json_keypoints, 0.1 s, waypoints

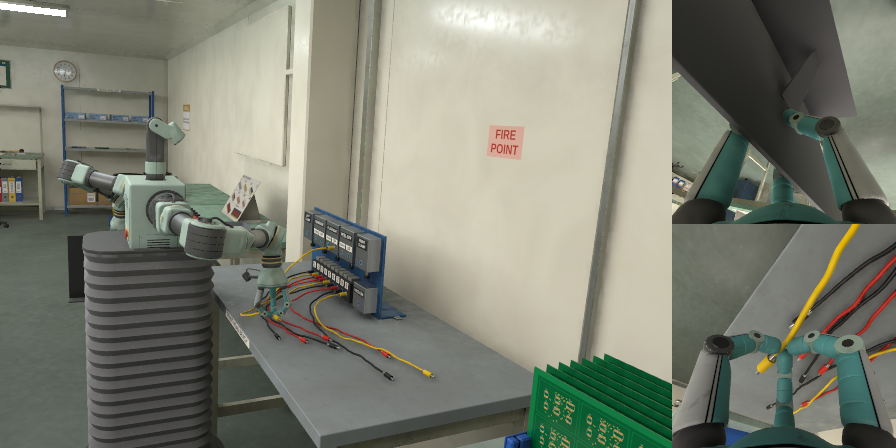R 309 -439 77, 3 -12 -99, 97 22 0, 6, tips 0 -12 133, 10 7 132, -7 5 133. L -65 677 51, -2 25 -97, 3 -97 -25, 0, tips 0 7 146, 5 -6 146, -4 -6 145. Base. Camera -171 -1944 650, 40 90 -18, 92 -39 6
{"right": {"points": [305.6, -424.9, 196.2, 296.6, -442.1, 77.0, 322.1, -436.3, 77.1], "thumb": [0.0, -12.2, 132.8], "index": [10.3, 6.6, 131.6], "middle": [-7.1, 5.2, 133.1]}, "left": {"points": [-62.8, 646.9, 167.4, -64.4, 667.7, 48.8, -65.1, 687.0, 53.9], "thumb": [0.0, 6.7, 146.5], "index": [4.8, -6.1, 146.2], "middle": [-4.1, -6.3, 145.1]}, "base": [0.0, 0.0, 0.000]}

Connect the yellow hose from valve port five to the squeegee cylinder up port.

{"right": {"points": [329.6, -362.5, 236.2, 328.6, -380.3, 117.1, 345.5, -369.6, 117.1], "thumb": [0.0, -8.4, 130.8], "index": [7.3, 4.6, 129.5], "middle": [-2.1, 1.0, 129.5]}, "left": {"points": [-62.8, 646.3, 171.0, -63.0, 639.5, 45.1, -66.0, 714.4, 64.9], "thumb": [0.0, -30.7, 114.1], "index": [-34.7, 19.9, 97.2], "middle": [33.9, 19.7, 99.1]}, "base": [-0.1, 0.6, 0.000]}
